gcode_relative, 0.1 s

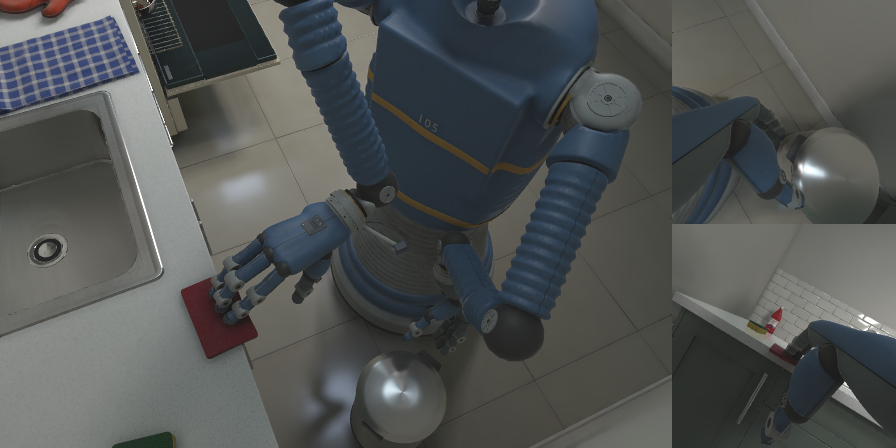R 675 19 879, 61 -10 -78, 76 -20 62, 154, tips 26 -17 196, 37 166 199, 7 169 200, -22 169 194. L 338 267 390, 76 -6 -64, 51 -55 66, 130, tips 26 3 198, 37 -152 200, 7 -153 200, -22 -154 194. Camera 899 373 1863, -39 -33 -86, -67 75 2

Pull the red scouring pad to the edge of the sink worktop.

T1 G91 G1 X0.3 Y-0.3 Z2.4
T2 G91 G1 X0.0 Y0.0 Z0.0 A0.0 B0.0 C0.0 S130.1
